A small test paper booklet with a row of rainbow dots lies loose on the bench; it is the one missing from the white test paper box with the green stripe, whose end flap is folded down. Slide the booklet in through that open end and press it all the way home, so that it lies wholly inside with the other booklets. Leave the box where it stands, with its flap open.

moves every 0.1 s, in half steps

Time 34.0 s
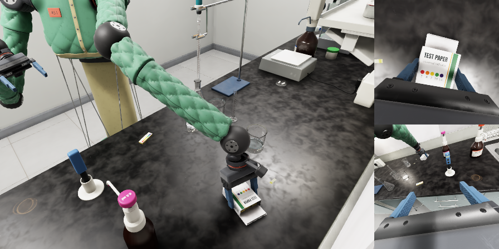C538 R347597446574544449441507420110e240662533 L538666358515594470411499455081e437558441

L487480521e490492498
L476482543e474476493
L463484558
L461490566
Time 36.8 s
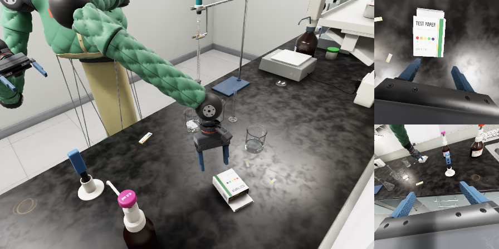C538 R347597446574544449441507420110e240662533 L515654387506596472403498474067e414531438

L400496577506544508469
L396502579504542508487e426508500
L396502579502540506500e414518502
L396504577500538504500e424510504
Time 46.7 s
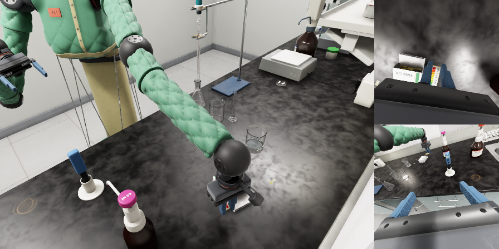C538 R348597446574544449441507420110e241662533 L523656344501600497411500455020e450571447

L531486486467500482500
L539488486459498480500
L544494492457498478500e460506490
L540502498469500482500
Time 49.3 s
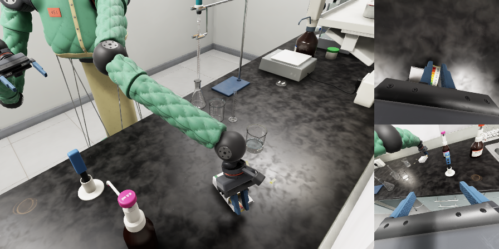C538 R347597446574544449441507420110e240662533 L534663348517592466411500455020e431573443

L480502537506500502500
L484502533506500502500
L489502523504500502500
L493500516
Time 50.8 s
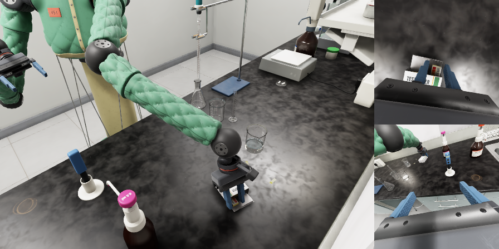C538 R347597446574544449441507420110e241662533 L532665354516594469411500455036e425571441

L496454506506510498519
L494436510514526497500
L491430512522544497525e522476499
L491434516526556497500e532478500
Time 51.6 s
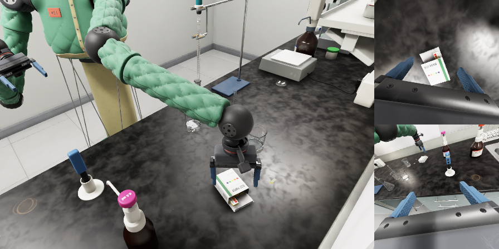C538 R347597446574544449441507420110e241662533 L529643359504600492402505519110e429561440

L489458519525568511500e559498513
L489466519523568513500e570502511
L489470519521568517500
L491474520521566519500
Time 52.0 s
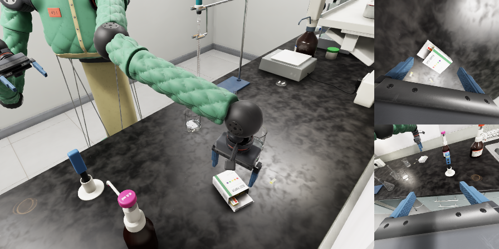C538 R347597446574544449441507420110e241662533 L528636362495599510424490564110e438558441

L489480517517560521500
L489486517515554521500
L491490516509538514500
hold
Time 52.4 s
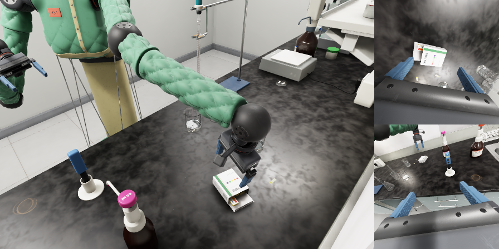C538 R348597446574544449441507420110e241662533 L526634365488596524455473585110e447560444

L496494506500504502500
hold
hold
R500500502 L498500504
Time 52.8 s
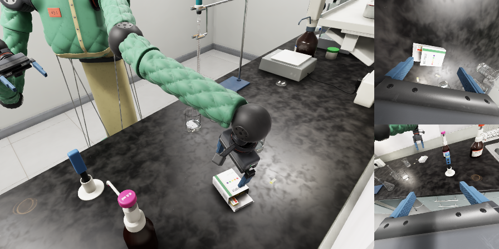C538 R347597446574544449441507420110e241662533 L526634365488596524457473586110e447560444

R498512502e502514494 L498510504e537520512
R498528502e502530492 L496524504e535536512
R498542502e500542496 L496538504e535552512
R498550502e500544504 L496548504e537560514
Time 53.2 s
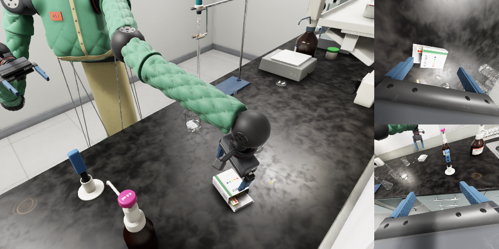C538 R347603446574544449441507420110e240668534 L526639365488596524457473586110e448564444

R498548504e500544502 L496546506e537560514
R498542504e500542496 L496540506e533556514
R498536502e502540492 L496534506e533552512
R498538502e502540492 L496536506e533552512
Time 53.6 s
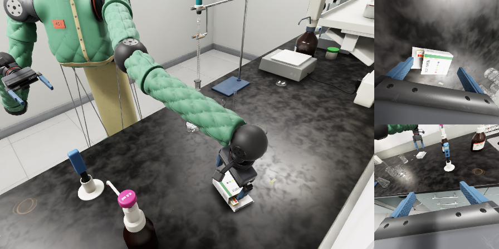C538 R347613446574544449441507420110e240677535 L526650365488596524457473586110e448574444

R498536502e502540492 L496536504e535552512
R498538502e502542494 L496538504e535554514
R498536502e502540494 L498536504e533552512
R498532502e503538488 L498528506e531548512
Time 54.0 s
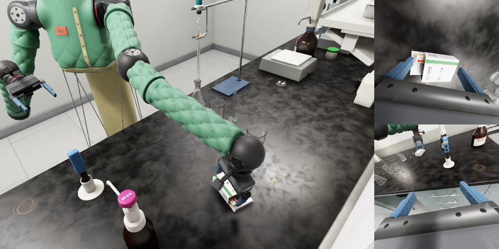C538 R347621446574544449441507420110e240685535 L526658365488596524457473586110e449583444

R498520504e505532482 L496516506e528540509
hold
hold
hold
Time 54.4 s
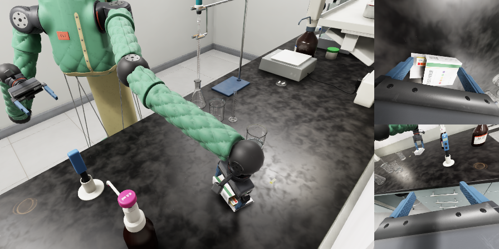C538 R347624446574544449441507420110e241689533 L526661364488596524457473586110e448586444

hold
hold
L496498508502500500500
L495498512504500502500
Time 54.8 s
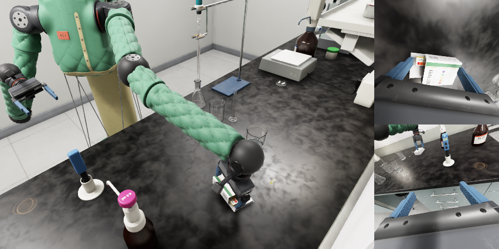C538 R347624446574544449441507420110e241689533 L526661365487596525457472586110e448586444

L491496516506500504500
L489494519508500504500
L487492521510500504500
R498498502 L487492523510500504500
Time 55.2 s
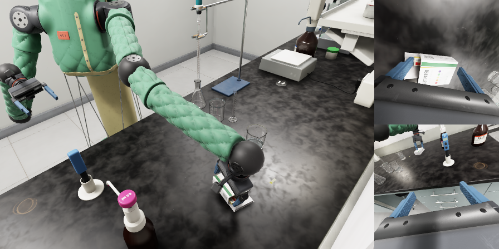C538 R347624446574544449441507420110e241689533 L525661368485594530457466584110e449587444

L489494521508500504500
L489498517506500502500
L491498518504500500500
L491498516
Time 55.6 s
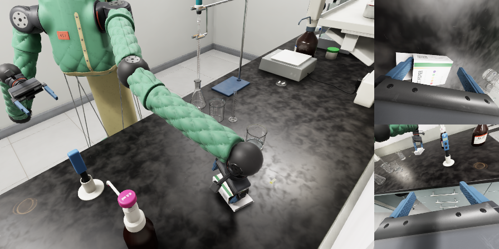C538 R347624446574544449441507420110e241689533 L523661371483592534458462582110e447588444

L493496512
hold
hold
hold
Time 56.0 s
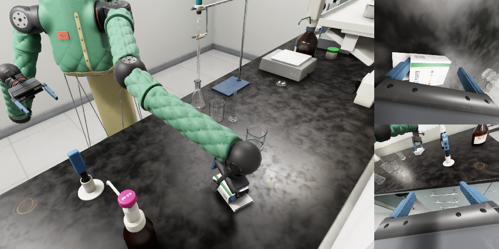C538 R347624446574544449441507420110e241689533 L523661372483592534458461582110e445588444

L504492494498500500500
L509488482496500498500
L511478479488500495500
L509472480482496491500
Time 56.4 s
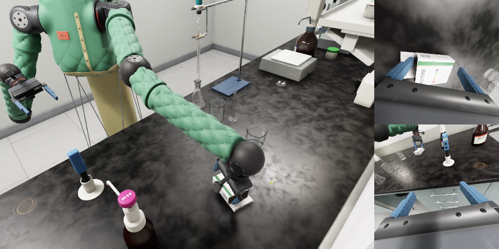C538 R347624446574544449440507420110e241689533 L525660368484594531458465584110e449587444

L509474482487476485500
L513486485493454480500e530498505
L519496485495440480500
L521496483495434480500
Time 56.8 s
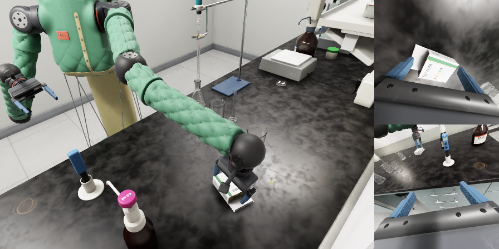C538 R347624446574544449441507420110e241689533 L528657364489597521432477570110e447584444

L521494483495432482500
L517492483493434482500
L515492485493434484500
L515494483493432486500e541504516
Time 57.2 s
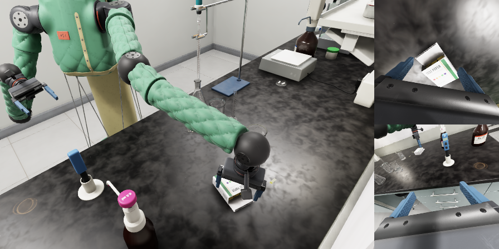C538 R347624446574544449441507420110e241689533 L532656360493599513405490530110e449584444

L519494483493432488500
L519494483491430488500
L517496485491434490500
L513494487490440492500
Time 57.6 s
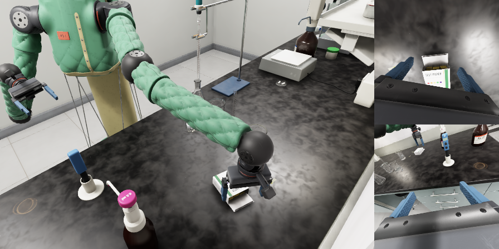C538 R347624446574544449441507420110e241690533 L537656355497600505402498482110e452584445

L512494491492450494500
L508494492492462496500
L504494498496478498500
L498494502
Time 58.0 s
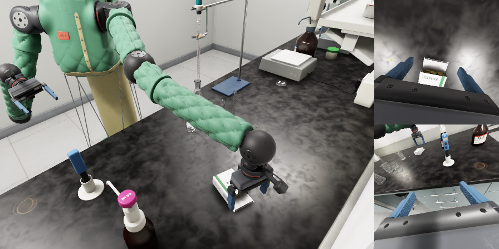C538 R347624446574544449441507420110e241690533 L539656353500600500411500455110e454584446

hold
hold
L491496516492500496500e468500490
L485498529484500491500e415494472
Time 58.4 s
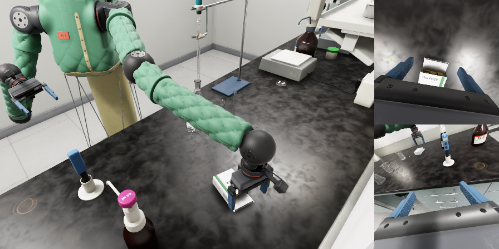C538 R348624446574544449440507420110e240690533 L539657353501600498411500454110e450583444

L472502541479500489500
L474508549477500487497
L475514551477500487500
L480518549477500487500
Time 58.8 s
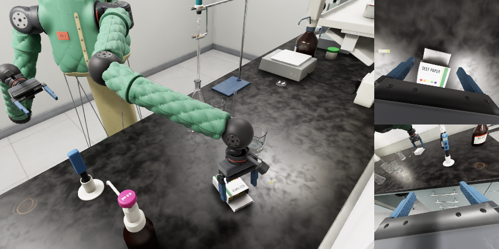C538 R347624446574544449441507420110e241690533 L534659362509598481411500454107e424580439

L482524543481500489500
R500498502 L482524535486500491497
L489522521492500494496
L493518514494500496500
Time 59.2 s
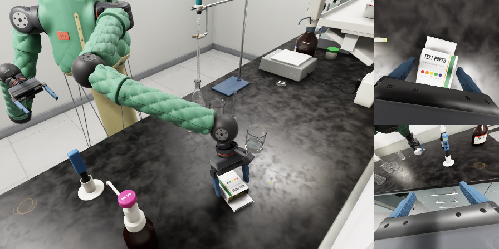C538 R347624446574544449441507420110e241690533 L531664369515595471411500454103e412582438

L496512508e504512500
L496506504500500500497
L498500500500500500496
L498498502500500500497
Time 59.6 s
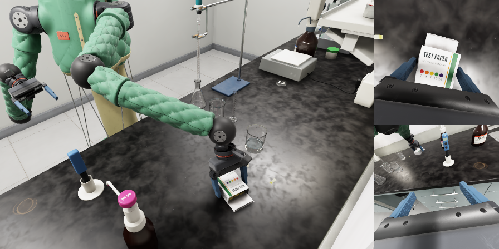C538 R347624446574544449441507420110e241690533 L531667369516594469411500454099e411582438

hold
L498496502500500500497
hold
L498494502500500500497
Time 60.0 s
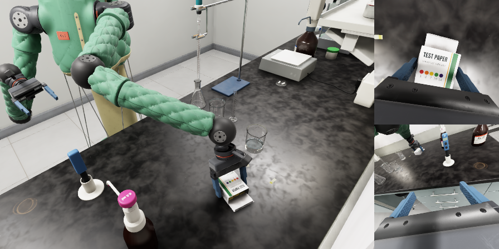C538 R347624446574544449441507420110e241690533 L531667369516594469411500454094e411582438

L498494504
L498494504500500500497
L498496502
L498496502500500500497
